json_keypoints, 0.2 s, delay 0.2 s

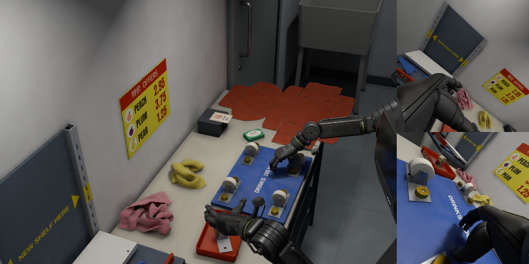R 367 -444 47, 13 4 -99, 95 27 14, 42, tips 13 13 104, 20 68 105, 5 67 105, -8 34 55, -18 33 50. L 576 124 383, 6 -97 -23, -97 -11 22, 81, tips 13 10 103, 18 -89 104, 3 -89 105, -11 -90 102, -24 -88 86. Base. Camera 552 1045 1249, 8 -82 -56, -100 -7 -4
{"right": {"points": [351.4, -449.1, 166.1, 337.4, -453.0, 43.0, 396.5, -436.0, 51.5], "thumb": [12.6, 12.7, 104.4], "index": [20.0, 67.5, 105.4], "middle": [4.9, 67.3, 105.4], "ring": [-8.4, 34.1, 55.4], "little": [-17.7, 33.2, 49.7]}, "left": {"points": [568.3, 240.5, 410.5, 527.0, 118.1, 394.6, 624.5, 129.5, 372.3], "thumb": [12.6, 10.3, 103.3], "index": [17.8, -89.0, 104.3], "middle": [3.3, -89.5, 105.3], "ring": [-10.6, -90.1, 102.1], "little": [-23.7, -87.9, 85.8]}, "base": [0.0, 0.0, 0.000]}

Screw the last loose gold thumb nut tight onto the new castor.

{"right": {"points": [345.1, -447.1, 181.1, 316.8, -458.2, 60.9, 375.2, -435.0, 61.4], "thumb": [12.7, 11.6, 104.4], "index": [19.9, 67.6, 105.4], "ring": [-8.4, 34.2, 55.3], "little": [-17.4, 33.2, 49.9]}, "left": {"points": [568.4, 241.1, 410.2, 527.1, 118.7, 394.5, 624.5, 130.0, 372.2]}, "base": [0.0, -0.1, 0.000]}
